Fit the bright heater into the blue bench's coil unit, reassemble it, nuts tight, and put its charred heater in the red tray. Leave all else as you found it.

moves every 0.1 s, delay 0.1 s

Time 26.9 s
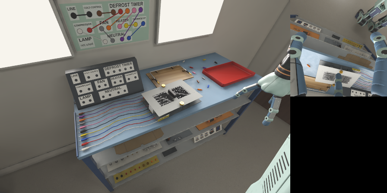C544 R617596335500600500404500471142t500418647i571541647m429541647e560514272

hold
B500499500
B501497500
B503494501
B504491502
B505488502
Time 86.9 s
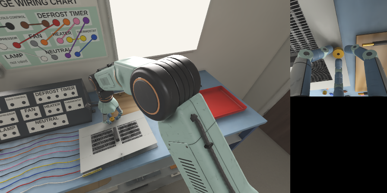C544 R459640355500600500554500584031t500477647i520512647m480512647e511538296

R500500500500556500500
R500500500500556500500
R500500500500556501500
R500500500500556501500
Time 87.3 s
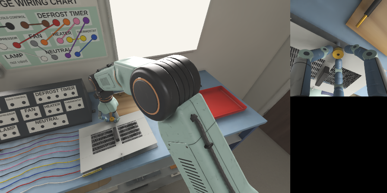C544 R459640355500600500599500517031t500477647i520512647m480512647e511538296

R500500500499556500500
R500500500499552500500
R500501500500534500500
R500500500
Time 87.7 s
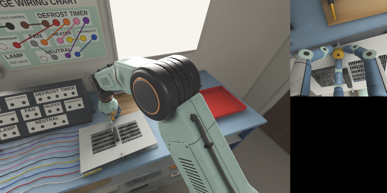C544 R459640355500600500582500443031t500477647i520512647m480512647e511538296

hold
R500500500500500500500
hold
R500500500t500505500i495497500m504498500
R500500500500499500500
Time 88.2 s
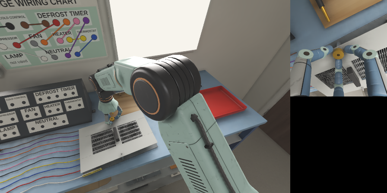C544 R459640355500600500579500439029t500478647i519512647m480511647e511538296

R500500500500497500500t500505500i495497500m504498500
R500500500500491500500t500501500i495497500m502499500
R500500500500483500500t500501499i499499499
R500500500500467500500t500505498i495496497m506497497
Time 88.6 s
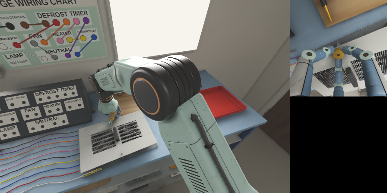C544 R459640355500600500587500451023t500480647i515510648m482510647e511538296

R500500500500450500500t500509496i491494494m510494495
R500500500501442500500i491493495
R500500500501441500500t500509496i490492494m510494495
R500499500500441500500t500510496i490491494m511494495
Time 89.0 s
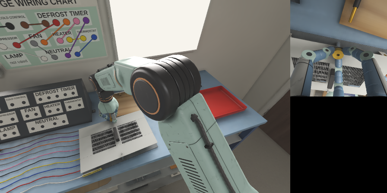C544 R459640355500600500596500528020t500482646i514510646m484509646e511538296

R500499500500439500500i489491494
R500499500501440500500
R500499499501441500500i489491494
R501499500500440499500
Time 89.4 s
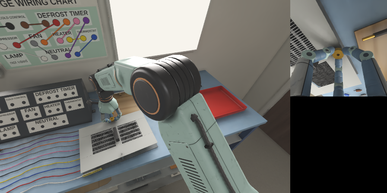C544 R459640355500600500538500592020t500482646i514509646m484509646e511538296

R501500500500441499500
R501500500500440500500
R501499500500440500500
R501499500501440500500
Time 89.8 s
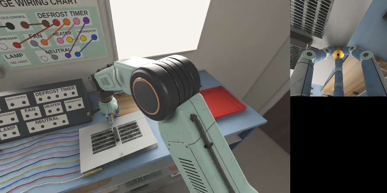C544 R459640355500600500452500588020t500482647i515509647m485509646e511538297

R501500500501441500500i489490493
R501499500500441500500
R501499501500439500500
R501500501501440500500
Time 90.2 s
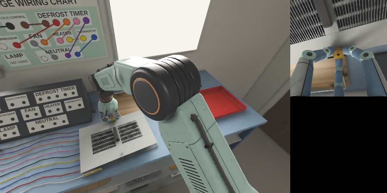C544 R459640355500600500400500507020t500482646i515509647m485510646e511538297

R501499501501441500500
R501499501501441499500
R501500501501440500500
R501499501501440500500
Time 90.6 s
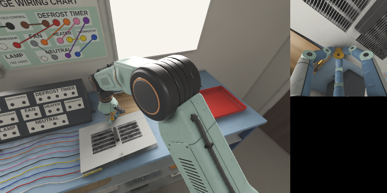C544 R459640355500600500431500428020t500482646i515509647m485510646e511538296

R501499501501440500500i489489493m509492495
R500500501500439500500
R500499501500441500500
R500499501501441500500
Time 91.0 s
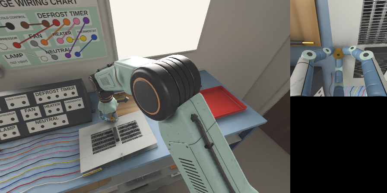C544 R459640355500600499502499400020t500482646i515509647m485510646e511538297

R500499501501444500500
R500499501501464500500
hold
hold
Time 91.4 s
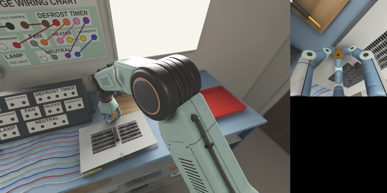C544 R459640355500600500553500415020t500482647i514509647m484509646e511538296

R500500501500500500500
hold
hold
R500499501500504500500t500508497i492492495m508494496
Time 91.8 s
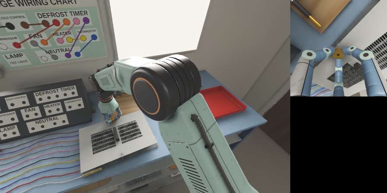C544 R459640355500600500553500415020t500482647i514509646m484509646e511538296

R500499501500510500500t500503499i497497499m503498499
R500500501500528500500t500499500i501501500m499500500
R500500501500546500500t500497500i503502500m497501500
R500500500500555500500t500495500i504502500m496501500
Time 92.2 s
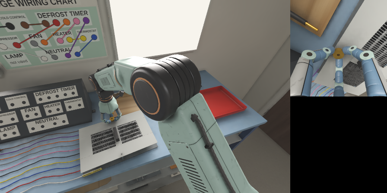C544 R459640355500600500517500402024t500480647i516510647m482512647e511538296

R499500500499557500500i503502500
R499500500499557500500i503501500
R500500500500556500500
R500500500500556500500
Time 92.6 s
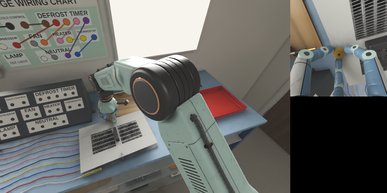C544 R459640355500600500438500421030t500477647i519512647m480512647e511538296

R500500499500556500500
R500500500500557500500
R500500500499557500500
R500500500499557501500
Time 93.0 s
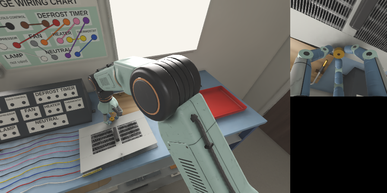C544 R459640355500600500400500505031t500477647i520512647m480512647e511538296

R500500500500556500500
R500500500500556500500
R500500500500557500500
R500500500500557500500
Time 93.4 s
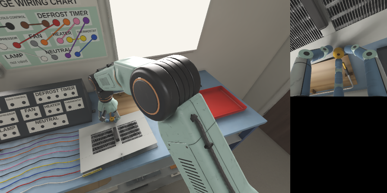C544 R459640355500600500429500570031t500477647i520512647m480512647e511538296

R500500500499556501500
R500500500499556501500
R501500500500555500500
R500500500500556500500
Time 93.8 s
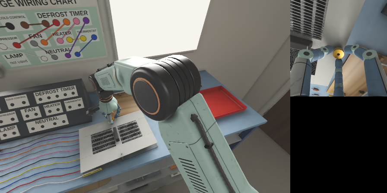C544 R459640355500600500514500599031t500477647i520512647m480512647e511538296

R500500500500557500500
R500500500500557500500
R500500500499556500500
R500500500499556500500
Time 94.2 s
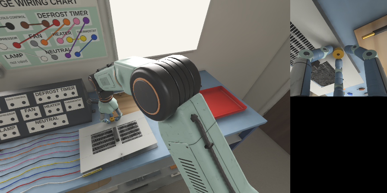C544 R459640355500600500577500563031t500477647i520512647m480512647e511538296

R500500500500556500500
R500500500500557500500
R500500500500556500500
R500500500500556500500
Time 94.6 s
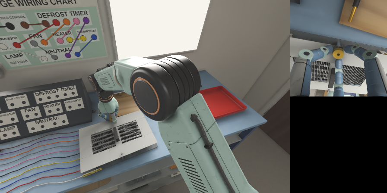C544 R459640355500600500599500484031t500477647i520512647m480512647e511538297

R500500500500552500500
R500500500500533500500
R500500500500513500500
hold
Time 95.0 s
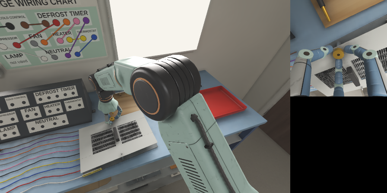C544 R459640355500600500579500439031t500477647i520512647m480512647e511538296

hold
R500500500500498500500t500506500i495497500m505497500
R500500500500496500500
R500500500500492500500t500506500i495497500m505497500
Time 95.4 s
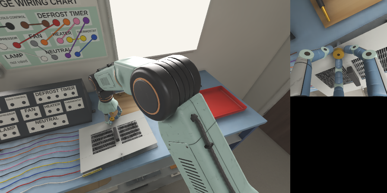C544 R459640355500600500580500441024t500480647i517510647m482511647e511538296

R500500500500484500500t500501499i495497499m501499499
R500500500500466500500t500503498i497498498m505497497
R500500500500449500500t500507497i493495496m510495496
R500500500501443500500t500509497i491492495m511494495
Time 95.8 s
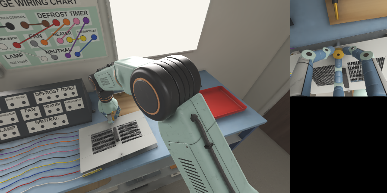C544 R459640355500600500599500485021t500481647i515510647m484509647e511538296

R500500500501441500500t500510496i491491494m512494495
R500499500500440500500t500510496i490491494m512494494
R500500500500440500500t500511495i489490493m512493494
R500500500500441500500
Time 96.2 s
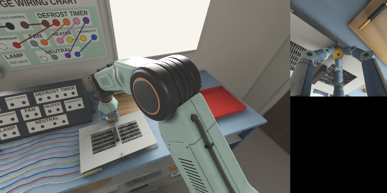C544 R459640355500600500575500566020t500482647i514510646m485509647e511538296

R500499500501440500500
R500499500501439500500
R500499500500439500500
R500500500500440500500
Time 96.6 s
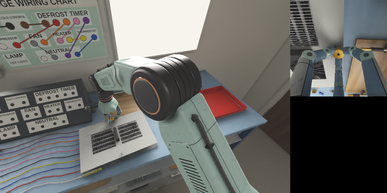C544 R459640355500600500484500599019t500482647i514510646m485509647e511538296

R500500500500440500500
R500499500501440500500
R500499500501440500500i490489493
R501499500501440500500
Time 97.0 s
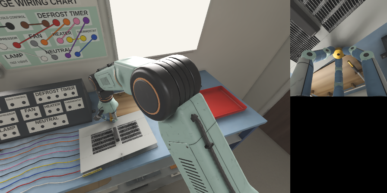C544 R459640355500600500413500550019t500482647i515509646m485509647e511538296

R501499500500440499500
R500499500500440499500
R500499500501440500500
R501499500501440500500
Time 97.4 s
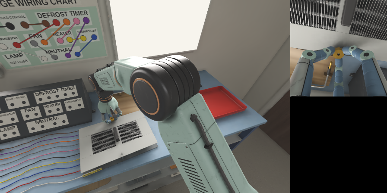C544 R459640355500600500403500475020t500482647i515509646m485509646e511538296

R501499500500440500500
R501499501500441500500
R501499501501440500500
R500499500501440500500
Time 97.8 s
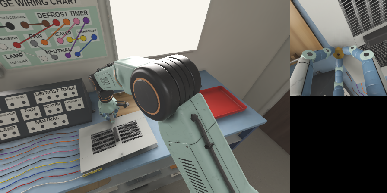C544 R459640355500600500459500409020t500482646i515509646m485510647e511538296

R500499501500440500500
R500499501500441500500
R500499501501444500500
R500499501501465500500
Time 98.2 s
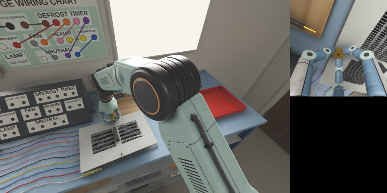C544 R459640355500600500543500410020t500482647i515509646m485510647e511538296

R500499501500487500500
R500499501500498500500
hold
Rt500508497i492492495m508494496
R500499501500503500500t500503499i497497499m503498499
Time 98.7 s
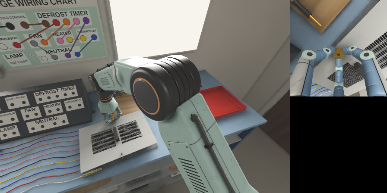C544 R459640355500600500554500416020t500482647i515509646m485510647e511538296

R500499501500510500500t500499500i501501500m499501500
R500500501500529500500t500497500i503502500m497501500
R500500500500548500500t500495500i504502500m496502500
R500500500500557500500i503502500
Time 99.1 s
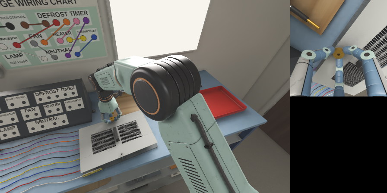C544 R459640355500600500526500403025t500480647i517511647m483512647e511538296

R500500500500557500500i502501500
R500500500500558500500m499500500
R500500500499558500500i501500500
R500500500499559500500
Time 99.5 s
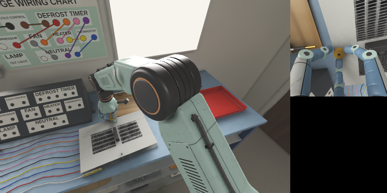C544 R459639355500600500444500417031t500477647i519512647m480513647e511538296

R500500500500558500500
R500500500500559500500
R500500499499558500500
R500500500499558500500
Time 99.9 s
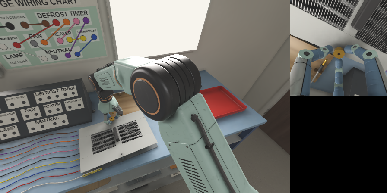C544 R459639355500600500401500489031t500477647i520512647m480512647e511538296

R500500500500559500500
R500500500500559500500
R500500500500559500500
R500500500500558500500
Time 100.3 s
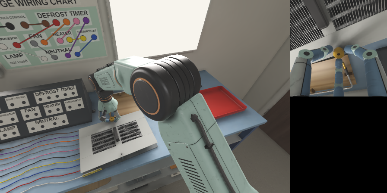C544 R459639355500600500428500569031t500477647i520512647m480512647e511538296

R500500500500558501500
R500500500500558501500
R501500500499559500500
R500500500499559500500
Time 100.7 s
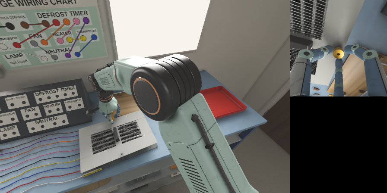C544 R459639355500600500517500599031t500477647i520512647m480512647e511538296

R500500500500555500500
R500500500500535500500
hold
hold
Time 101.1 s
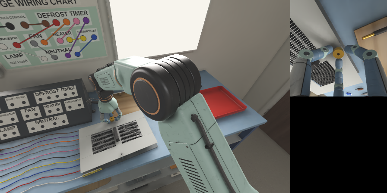C544 R459639355500600500564500577031t500477647i520512647m480512647e511538296

hold
R500500500500499500500t500506500i495497500m505496500
R500500500500497500500
R500500500500492500500t500506500i495497500m505496500
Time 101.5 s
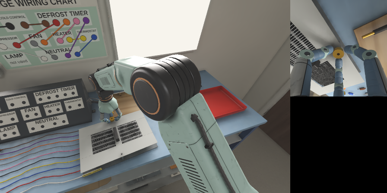C544 R459639355500600500563500578024t500480647i517510647m483510647e511538296

R500500500500484500500t500500499i495497499m506496499
R500500500501467500500t500504498i496497498m505497498
R500500500501451500500t500508497i492495496m510496495
R500500500500444500500t500512495i489492493m514495492
